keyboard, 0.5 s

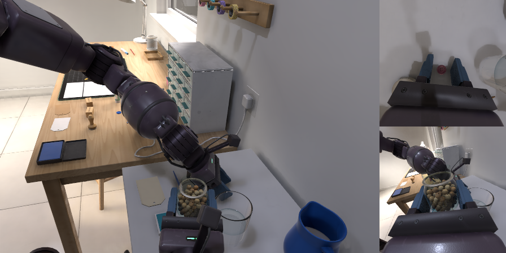R 21 357 337, 2 -13 99, 100 1 -2, 55. L 109 485 507, 66 75 -4, -5 0 -100, 39. Camera 507, 2 52 86, 100 -5 0

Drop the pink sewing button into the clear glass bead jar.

R> x9 L> x7
